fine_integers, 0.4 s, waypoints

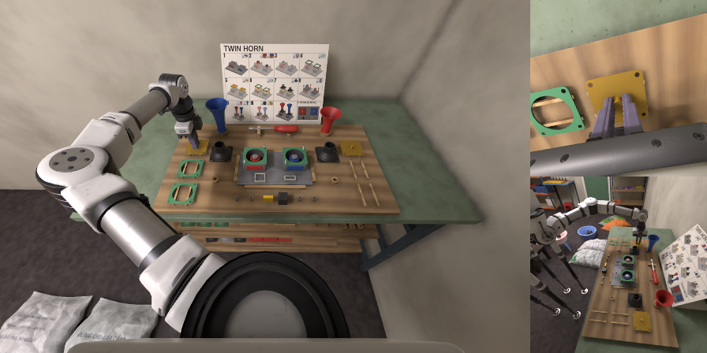R 803 262 902, 0 -1 -100, 100 0 0, 13. Base. Head 0 52. Camera 245 0 1424, 61 0 -79, 0 -100 0
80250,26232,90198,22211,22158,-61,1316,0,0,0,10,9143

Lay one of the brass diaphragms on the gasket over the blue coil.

80152,25881,92485,22210,22161,-63,892,-3,0,0,4,9140
